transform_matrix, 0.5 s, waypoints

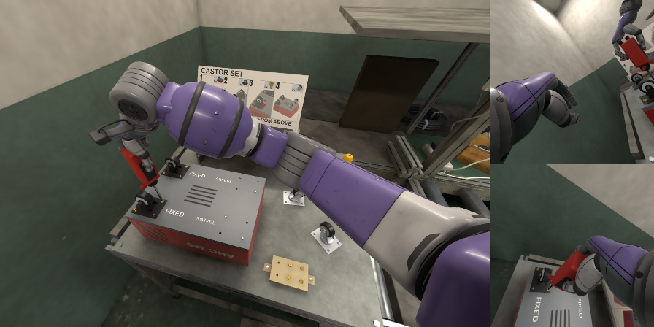R 476 138 325, -2 2 -100, 78 62 0, 36, tips 15 20 124, 24 71 125, 7 71 125, -10 43 56. L 339 430 306, 70 -12 -71, -70 12 -71, 18, tips 15 -30 125, 21 -64 125, 4 -63 126, -12 -63 122. Base. Head -15 45. Camera 96 -22 646, 68 -19 -71, -27 -96 0
right matrix: -0.622 0.783 -0.020 0.476 0.782 0.623 0.022 0.138 0.030 -0.002 -1.000 0.325; gripper: 0.036; thumb: 0.015 0.020 0.124; index: 0.024 0.071 0.125; middle: 0.007 0.071 0.125; ring: -0.010 0.043 0.056
left matrix: -0.172 -0.697 0.696 0.339 -0.985 0.123 -0.121 0.430 -0.002 -0.707 -0.708 0.306; gripper: 0.018; thumb: 0.015 -0.030 0.125; index: 0.021 -0.064 0.125; middle: 0.004 -0.063 0.126; ring: -0.012 -0.063 0.122
base: 0.000 0.000 0.000
head: -0.269 0.786

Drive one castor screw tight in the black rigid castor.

right matrix: -0.615 0.788 -0.031 0.476 0.788 0.616 0.016 0.138 0.032 -0.014 -0.999 0.318; gripper: 0.021; thumb: 0.020 0.059 0.109; index: 0.022 0.051 0.119; middle: 0.005 0.052 0.118
left matrix: -0.172 -0.697 0.696 0.339 -0.985 0.123 -0.121 0.430 -0.001 -0.706 -0.708 0.306
